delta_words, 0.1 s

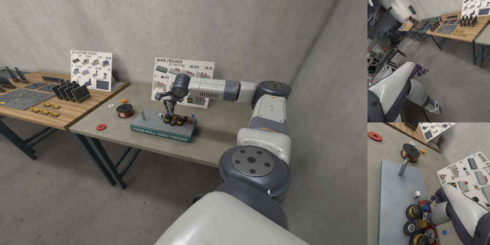R -77 421 593, 1 100 2, -56 -1 83, 10, tips 15 29 124, 16 65 126, 7 44 68, -10 41 61, -21 40 56. L -591 -67 -114, 0 100 0, 81 0 -58, 96, tips 15 12 123, 21 -106 124, 4 -106 125, -13 -107 122, -28 -104 102. Base. Head -55 40. Camera 507, 0 64 77, 100 0 0

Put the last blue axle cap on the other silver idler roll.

R right 16 up 12 away 10 close 1t500500500i500500500m500499504r500500501l501499502 L right 0 B500500500 E500500
